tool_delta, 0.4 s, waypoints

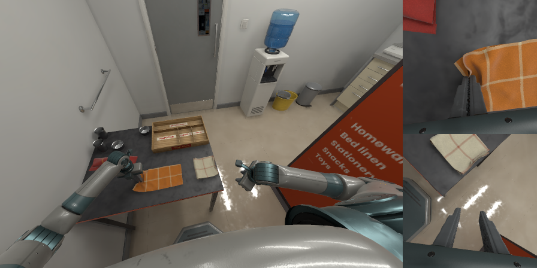R 208 694 281, -7 94 33, 63 -22 75, 40. L -381 821 311, 3 100 0, 98 -3 21, 2. Base. Head -12 50. Camera 1634, 0 77 64, 100 0 0

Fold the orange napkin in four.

R500500500 L499505479500500500498 B500500500
